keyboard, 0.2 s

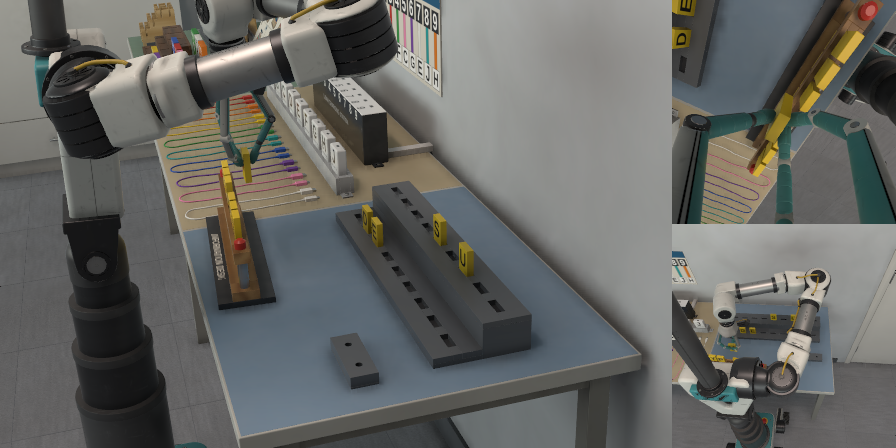R -206 602 1611, 0 99 16, -98 3 -19, 6, tips 0 -16 199, 6 3 198, -5 3 199. Base. Camera 813, -3 42 91, 100 6 0

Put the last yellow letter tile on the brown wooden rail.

> a14 f6 w9 x6
